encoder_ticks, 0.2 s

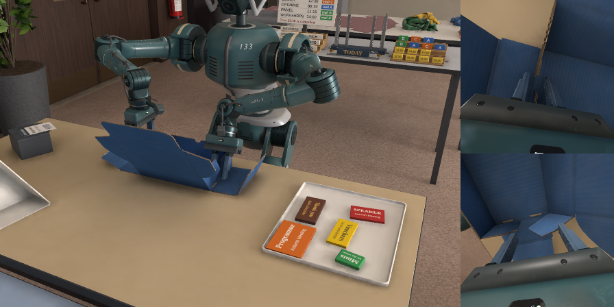R joints 98 33 -100 94 96 -85 -32, 487 -131 99, 1 -1 -100, 100 4 1, 82. L joints 94 34 -113 121 52 -74 99, 447 118 21, 47 5 -88, 5 -100 -3, 30. Torso joints 302. Base. Camera 1531 695 709, -80 -40 -45, -44 90 -1
3166,2418,916,3113,3138,1085,1682,82,3115,2438,762,3423,2642,1201,3171,30,302,0,0,2048

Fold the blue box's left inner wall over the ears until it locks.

3162,2432,915,3158,3135,1087,1713,68,3110,2436,757,3424,2628,1201,3179,30,301,0,0,2048
